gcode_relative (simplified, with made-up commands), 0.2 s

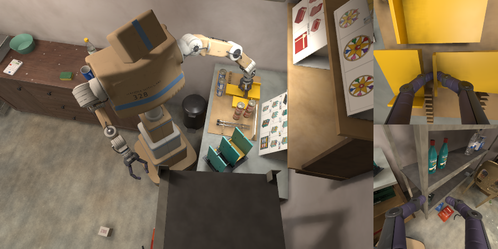R 334 -250 990, 85 11 -52, 17 -98 6, 40, tips 0 -29 146, 0 28 147. L 132 699 868, 4 5 -100, -67 -74 -6, 0, tips 0 7 145, 0 -9 145. Base. Camera 745 -182 2306, -38 22 -90, 53 85 -1

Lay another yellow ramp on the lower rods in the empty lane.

T1 G91 G1 X0.0 Y0.0 Z0.0 A0.0 B0.0 C0.0 S39.8
T2 G91 G1 X-0.1 Y0.0 Z18.6
